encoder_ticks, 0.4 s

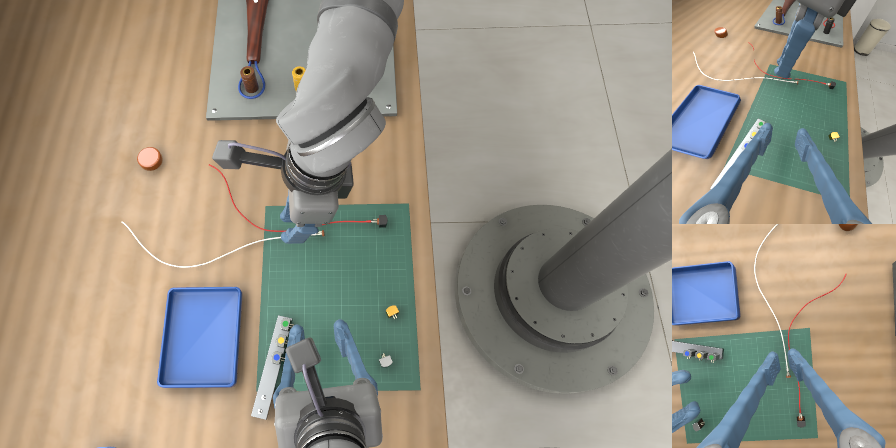R joints 80 19 -94 76 -138 91 -134, 648 -80 49, 24 -5 -97, -21 -98 0, 14. L joints 66 22 -69 48 -97 89 -112, 657 77 54, -9 -68 -72, -98 17 -4, 37. Camera 648 193 696, -8 -37 -93, -96 29 -3
2954,2262,979,2913,474,3082,524,14,2800,2297,1266,2592,948,3058,770,37

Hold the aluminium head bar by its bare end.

2954,2262,979,2913,474,3082,524,14,2855,2265,1204,2575,895,3064,611,37
